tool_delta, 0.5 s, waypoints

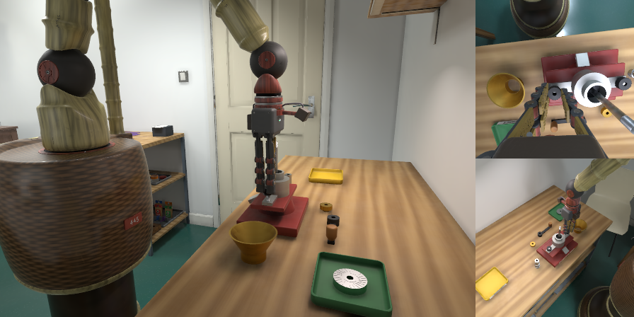R 68 223 675, 0 100 0, 41 0 91, 24. Base. Camera 346, -1 23 97, 100 3 0

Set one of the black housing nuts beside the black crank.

R468502476500500549490 B500500500
